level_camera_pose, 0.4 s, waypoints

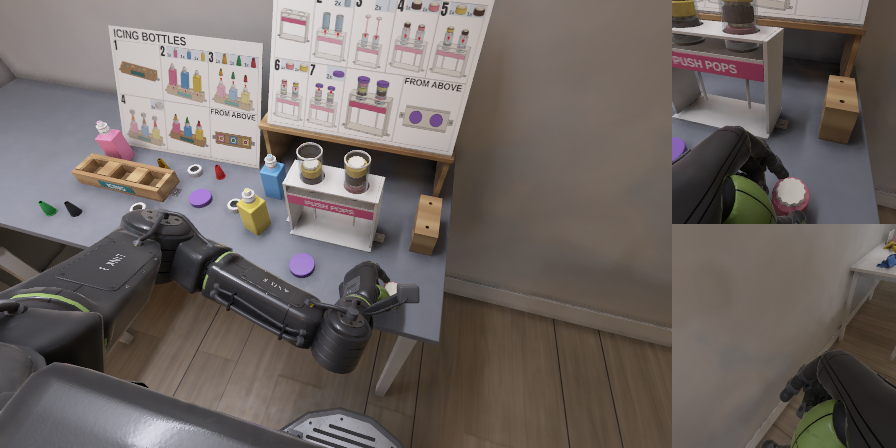R 567 346 285, -4 80 60, 100 0 6, 26, tips 15 18 124, 15 75 126, 6 43 74, -10 40 66, -21 39 59. L 102 570 277, 59 79 18, 29 1 -96, 19, tips 15 -23 124, 15 -71 125, 6 -44 67, -9 -40 60, -21 -40 54. Base. Head 15 52. Camera 1393, 0 79 61, 100 0 0
R642586321496580560600500506026t500500500i500500500m500500500r500500500l500500500 L525643319559579518529501404019t500500500i500500500m500500500r500500500l500500500 B500500500 E500500

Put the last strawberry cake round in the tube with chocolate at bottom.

R642586321496580560600500506027t500499500m500500499r500500499l500500501 L525622320559579518529501404005t500497499i500503500r500499499 E501500
